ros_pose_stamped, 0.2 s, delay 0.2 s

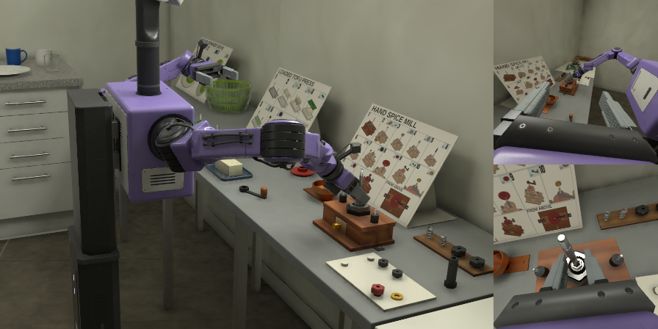R 590 -228 112, 74 6 -67, 7 -100 0, 33. L 371 323 344, 31 -95 -7, -95 -30 -7, 94. Base. Camera -345 -1723 784, 35 88 -32, 93 -36 3
right_pose: {position: {x: 0.5904, y: -0.2283, z: 0.1119}, orientation: {x: -0.913, y: -0.033, z: -0.407, w: 0.017}}
right_gripper: {position: 0.0334}
left_pose: {position: {x: 0.3707, y: 0.3226, z: 0.3440}, orientation: {x: 0.577, y: -0.449, z: 0.565, w: 0.382}}
left_gripper: {position: 0.0940}
base: {forward: 0.0000, left: 0.0000, turn_left: 0.000}

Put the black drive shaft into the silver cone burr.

right_pose: {position: {x: 0.5798, y: -0.2296, z: 0.1427}, orientation: {x: -0.913, y: -0.033, z: -0.407, w: 0.017}}
left_pose: {position: {x: 0.3707, y: 0.3226, z: 0.3441}, orientation: {x: 0.577, y: -0.449, z: 0.565, w: 0.382}}
